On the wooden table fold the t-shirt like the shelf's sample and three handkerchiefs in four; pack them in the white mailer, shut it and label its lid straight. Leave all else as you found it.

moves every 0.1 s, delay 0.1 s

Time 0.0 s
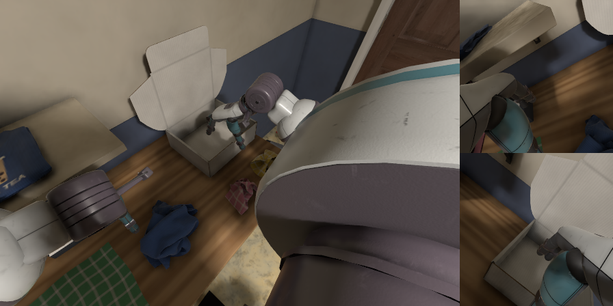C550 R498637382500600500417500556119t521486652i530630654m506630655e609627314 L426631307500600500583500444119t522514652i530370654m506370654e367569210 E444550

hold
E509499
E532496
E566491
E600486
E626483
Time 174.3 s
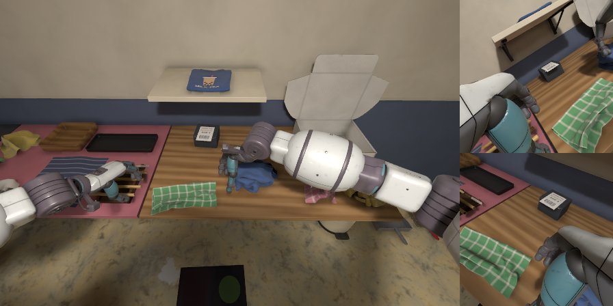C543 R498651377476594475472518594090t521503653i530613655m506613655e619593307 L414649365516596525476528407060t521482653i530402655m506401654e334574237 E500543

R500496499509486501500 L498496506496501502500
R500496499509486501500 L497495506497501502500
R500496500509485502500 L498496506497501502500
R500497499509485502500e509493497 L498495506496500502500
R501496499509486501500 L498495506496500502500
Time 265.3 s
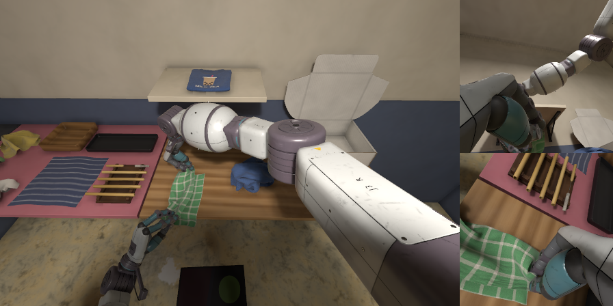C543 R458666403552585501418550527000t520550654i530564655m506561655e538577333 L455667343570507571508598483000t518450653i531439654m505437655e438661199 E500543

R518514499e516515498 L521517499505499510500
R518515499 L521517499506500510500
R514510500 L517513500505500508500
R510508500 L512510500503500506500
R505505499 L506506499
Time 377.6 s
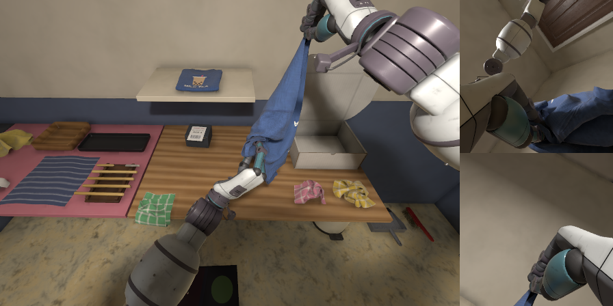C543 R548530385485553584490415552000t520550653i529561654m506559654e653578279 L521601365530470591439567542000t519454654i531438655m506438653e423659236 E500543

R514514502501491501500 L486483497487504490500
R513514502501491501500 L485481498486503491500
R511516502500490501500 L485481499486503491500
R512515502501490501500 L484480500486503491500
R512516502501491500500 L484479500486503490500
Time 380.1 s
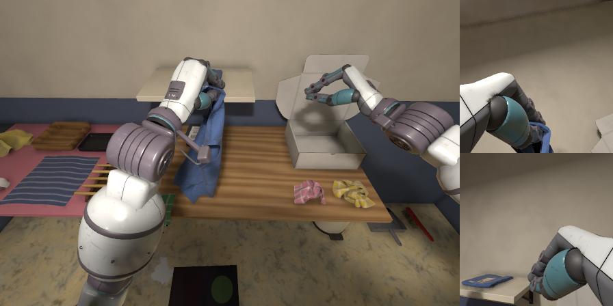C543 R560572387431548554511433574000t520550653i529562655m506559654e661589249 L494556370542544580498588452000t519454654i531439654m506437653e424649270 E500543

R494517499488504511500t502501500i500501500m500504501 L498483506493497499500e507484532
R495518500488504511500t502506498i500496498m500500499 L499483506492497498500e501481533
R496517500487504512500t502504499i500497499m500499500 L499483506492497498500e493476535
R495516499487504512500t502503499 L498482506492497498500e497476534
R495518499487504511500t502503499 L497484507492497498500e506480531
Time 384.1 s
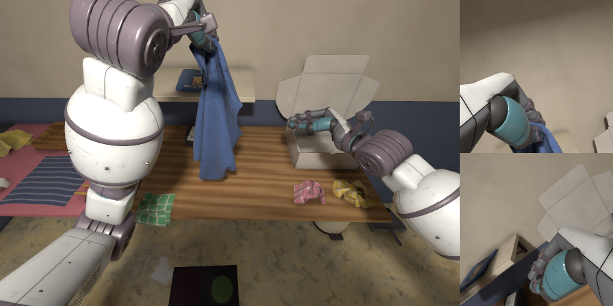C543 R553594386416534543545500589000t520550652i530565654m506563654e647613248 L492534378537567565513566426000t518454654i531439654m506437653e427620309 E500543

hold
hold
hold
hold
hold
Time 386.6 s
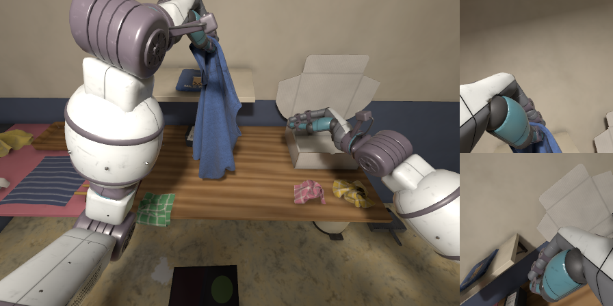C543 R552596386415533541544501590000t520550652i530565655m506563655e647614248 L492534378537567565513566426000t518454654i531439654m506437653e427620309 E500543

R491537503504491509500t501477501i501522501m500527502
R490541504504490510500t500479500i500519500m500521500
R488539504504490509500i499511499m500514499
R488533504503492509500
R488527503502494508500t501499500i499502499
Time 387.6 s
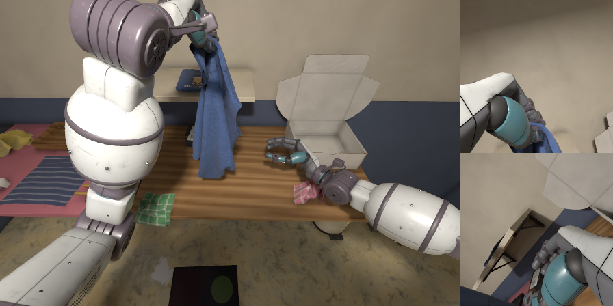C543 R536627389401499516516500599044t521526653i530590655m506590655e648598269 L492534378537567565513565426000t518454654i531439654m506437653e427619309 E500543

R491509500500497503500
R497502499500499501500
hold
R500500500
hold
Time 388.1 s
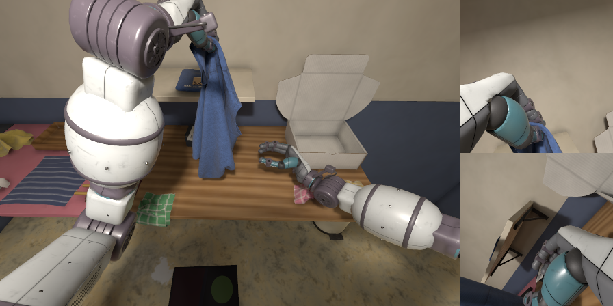C543 R533631389401495513513500599044t521526653i530590655m506590655e647599271 L492533378537567565513566426000t518454654i531439654m506437653e427620309 E500543

hold
hold
hold
hold
R494499498501502502500t500498500i500502500m500502500
R488499496501504505500t500496500i500504500m500504500
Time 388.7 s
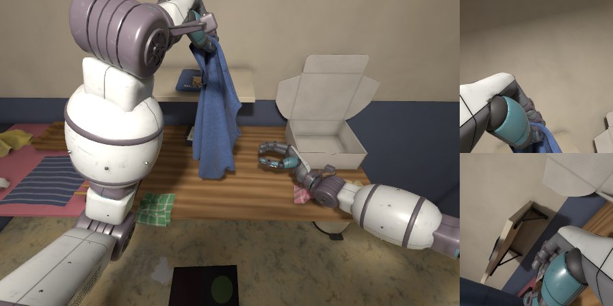C543 R533631389401495513513500599044t521526653i530590655m506590655e646600271 L492534378537567565513566426000t518454654i531439654m506437653e427619309 E500543

R480500493502506509500
R477498492503509511500
R474499490503510512500
R474498490503510513500
R473497493503509512500
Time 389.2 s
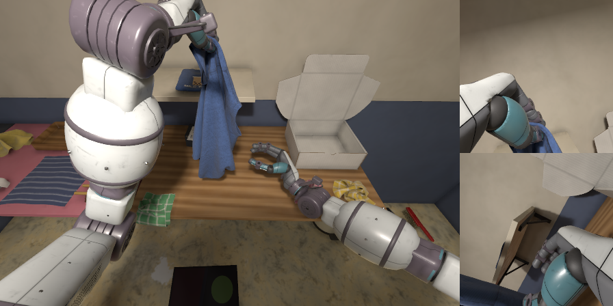C543 R522629386406478525526499597052t521522653i530594655m506594655e632625259 L492534378537567565513565425000t518454654i531439654m506437653e427619309 E500543

R473497496502508511500
R475494501501505507500
R476493504
R477491507e477512506
R477492508e478511507
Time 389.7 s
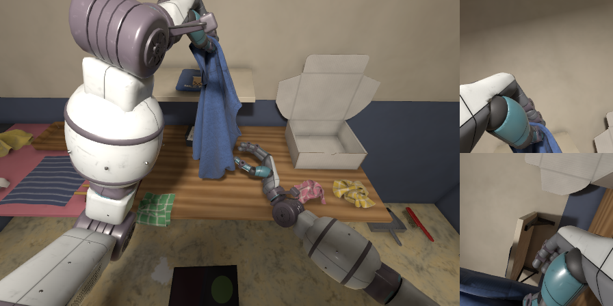C543 R509626386412466532534500594052t521522653i530594655m506594655e615640256 L492533378537567565513566426000t518454654i531439654m506437653e427619309 E500543

R481492507e481509506
R486495505
R493497502
hold
R500500500
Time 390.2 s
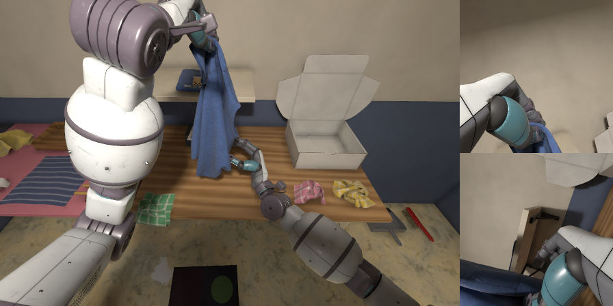C543 R502623388412466532534500594052t521522653i530594655m506594655e609643258 L492534378537567565513566426000t518454654i531439654m506437653e427620309 E500543

hold
hold
hold
hold
hold
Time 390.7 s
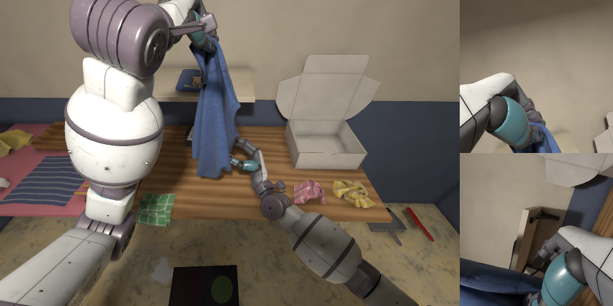C543 R502623389412466532534500594052t521522653i530594655m506594655e609643258 L492534378537567565513566426000t518454654i531439654m506437653e427620309 E500543

hold
hold
hold
hold
hold
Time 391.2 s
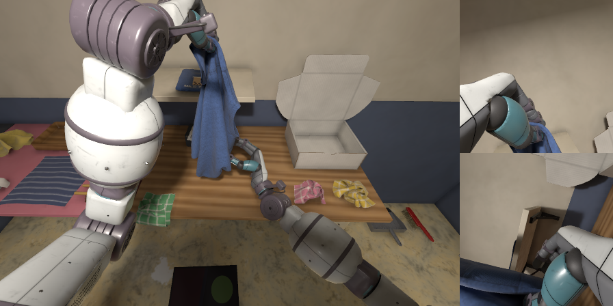C543 R502623389412466532534500594052t521522653i530594655m506594655e609643258 L492534378537567565513566426000t518454654i531439654m506437653e427620309 E500543

hold
hold
hold
hold
hold
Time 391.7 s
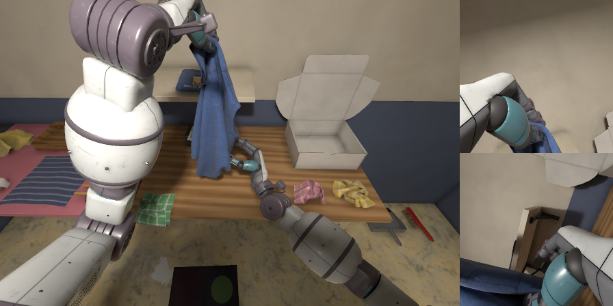C543 R502623389412466532534500594052t521522653i530594655m506594655e609643258 L492534378537567565513566426000t518454654i531439654m506437653e427620309 E500543

hold
Rt500504500i500498500m500497500
Rt500506500i500495500m500494500
Rt500506500
Rt500505500i500495500m500494500
Rt500504500i500495500m500494500
Rt500503500i500495500m500494500
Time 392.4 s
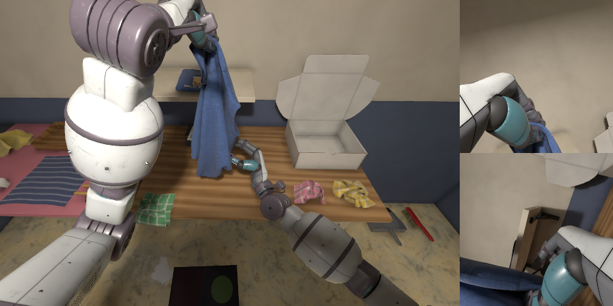C543 R502623389412466532534500594037t522529653i530588655m506586655e609643258 L492534378537567565513566426000t518454654i531439654m506437653e427620309 E500543

Rt500504500i500495500m500494500
Rt500504500i500495500m500494500
Rt500504500i500495500m500494500
Rt500504500i500495500m500494500
Rt500504500i500495500m500494500
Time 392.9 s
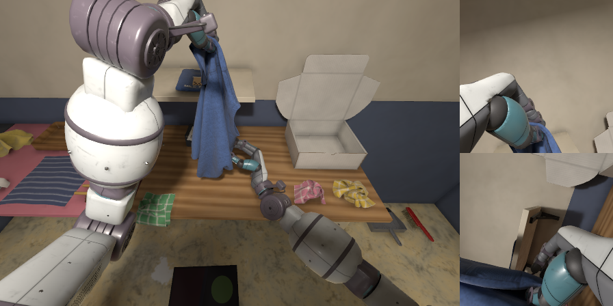C543 R502623389412466532534500594024t522534653i530580655m506577655e609643258 L492534378537567565513566426000t518454654i531439654m506437653e427620309 E500543

Rt500504500i500495500m500494500
Rt500505500i500495500m500494500
Rt499505500i500495500m500494500
Rt499505500i500495500m500494500
Rt500505500i500494500m500494500
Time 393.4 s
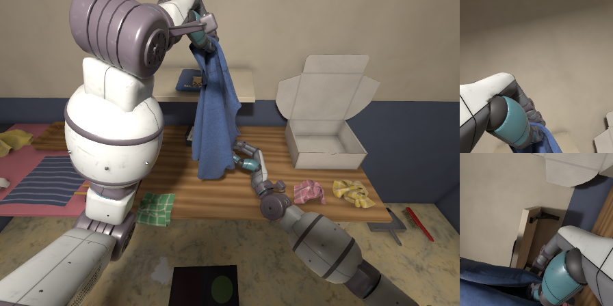C543 R502623389412466532534500594009t521541653i529572655m506568655e609643258 L492534378537567565513566426000t518454654i531439654m506437653e427620309 E500543

Rt500505500i500494500m500494500
Rt500505500i500494500m500494500
Rt500505500i500494500m500496499
Rt500506500i500494499
Rt500507499i500493498
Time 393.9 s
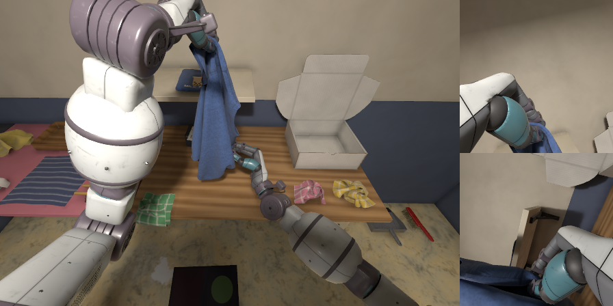C543 R502623389412466532534500594000t521545654i530566656m505561655e609643258 L492534378537567565513566426000t518454654i531439654m506437653e427620309 E500543

Rt500505498i500495498
Rt501511496i500492497m501497498
Rt501516495i499488496m501495498
Rt501519494i499487495m501494497
hold
hold
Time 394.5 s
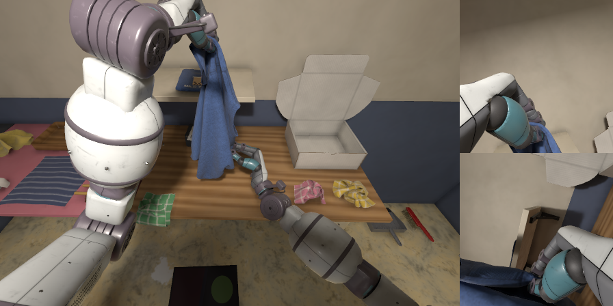C543 R502623389412466532534500594000t522546654i529564655m506560654e609643258 L492534378537567565513566426000t518454654i531439654m506437653e427620309 E500543

hold
hold
hold
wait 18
R505497498500501497500 L498502499499500500500
R511493496500502493500 L495504498498500499500
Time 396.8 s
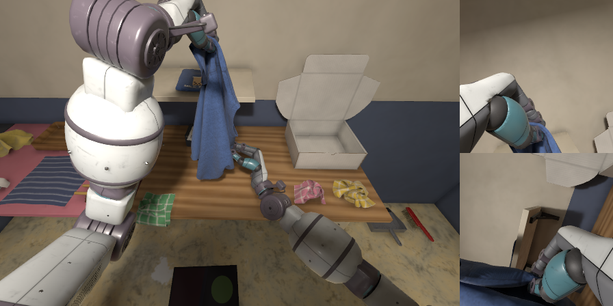C543 R502623389412466532534500594000t522546654i529565655m506560654e609643258 L492534378537567565513565425000t519454654i531439654m506437653e427620309 E500543

R514488494499502490500 L493505497498500499500
R515486493500502489500 L492505497498500499500
R518485492500503488500e436537453 L491506496497499499500
R523485492499504486500e436530460 L489507496497499498500
R526485492498504485500e454518473 L488508496497499498500
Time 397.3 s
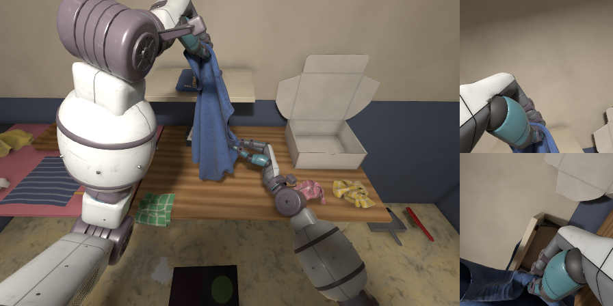C543 R512617385408487537538493592000t522546654i529565655m506560654e587657237 L487537377538569562515561422000t518454654i531439654m506437653e426622307 E500543

R527482491499504484500 L489509497496500498500
R526482491499504484500 L490509497496500498500
R525482491499504484500 L489509496496499498500
R524481491499504484500 L488511495497499498500
R523479491499503483500 L488513495497499498500
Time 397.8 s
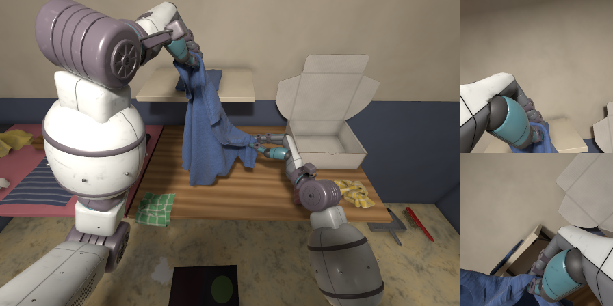C543 R525609380411515544542484589000t522546654i529565655m506560654e582659232 L481542374541571558518556419000t518454654i531439654m506437653e423625302 E500543

R522476491499503483500 L488514495496499499500
R520473490499502483500 L489516495496499499500
R520472490499502483500 L489519495497499498500
R519471490499501483500 L489521495497500498500
R518469490499501483500 L488521494497500498500
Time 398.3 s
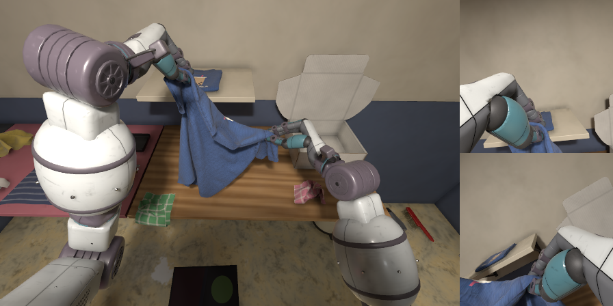C543 R537596375422541547539473588000t522546654i529565655m506560654e594654240 L475551372542573554520550416000t518454654i531439654m506437653e420632294 E500543

R518469489499501483500 L488522494496499498500
R518470489499502483500 L488523494496499499500
R518469490499502483500 L489522494497499499500
R517469490499501483500 L489523494497500498500
R517469490499501483500 L488523494497500498500
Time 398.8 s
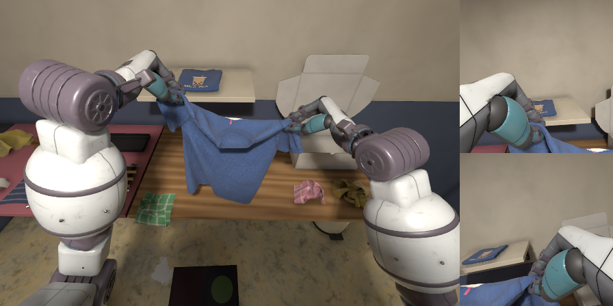C543 R546583370438561549533464587000t521546654i529565655m506560654e608646250 L470562369544574551523545414000t518454654i531439654m506437653e418638285 E500543

R516472490499501484500 L488521494497499498500
R513477492499501487500 L491517495497499499500
R509484495499501491500 L494512497
R504492498 L498506499499500500500
R501498499
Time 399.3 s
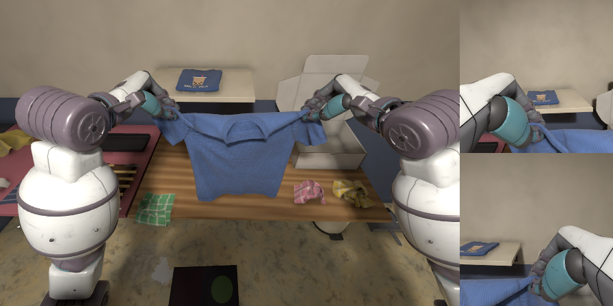C543 R553571366455574549526459587000t521546654i529565655m506560654e623632263 L465571366546575548524541412000t519454654i531439654m506437653e415644275 E500543

hold
hold
hold
L499500500
hold
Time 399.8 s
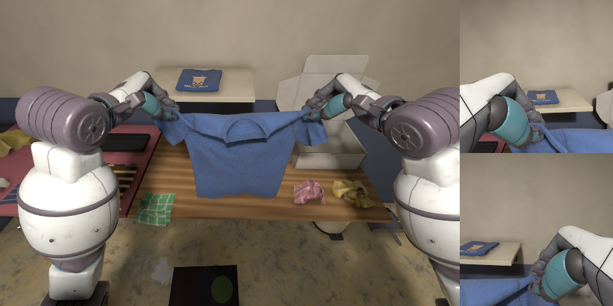C543 R553571366454574549526459587000t521546654i529565655m506560654e623632263 L465571366546575548524541412000t519454654i531439654m506437653e415644275 E500543

hold
hold
hold
hold
hold
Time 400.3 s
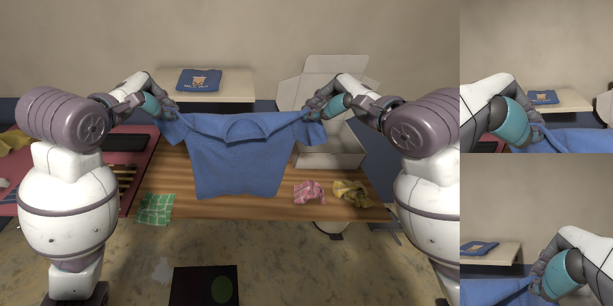C543 R553571366454574549526459587000t521546654i529565655m506560654e623632263 L465571366546575547524541412000t519454654i531439654m506437653e415644275 E500543

hold
hold
hold
hold
hold
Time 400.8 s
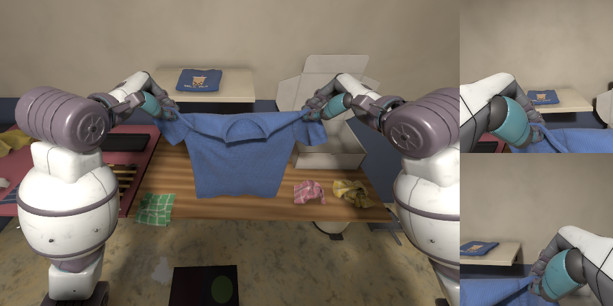C543 R553571366454574549526459587000t521546654i529565655m506560654e623632263 L465571366546575547524541412000t519454654i531439654m506437653e415644275 E500543

hold
hold
hold
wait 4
B496500500
B485500500
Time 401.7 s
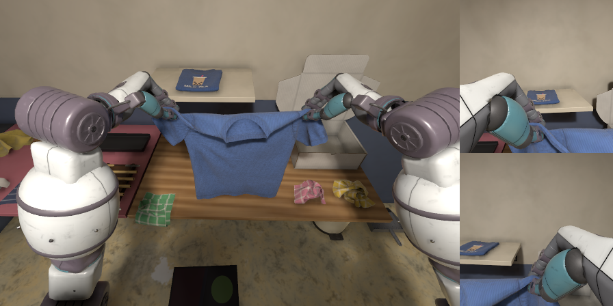C543 R553572366454574549526459587000t521546654i529565655m506560654e623632262 L465571366546575547524541412000t519454654i531439654m506437653e415644274 E500543

B469500499
B456500498
B451500498
B456500499
B470500499
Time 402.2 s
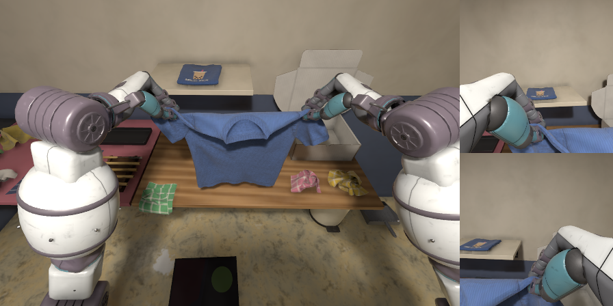C543 R553571366454574549526458587000t521546654i529565655m506560654e623632262 L465571367546575548524541412000t518454654i531439654m506437653e415644274 E500543

hold
hold
R500504509
hold
hold
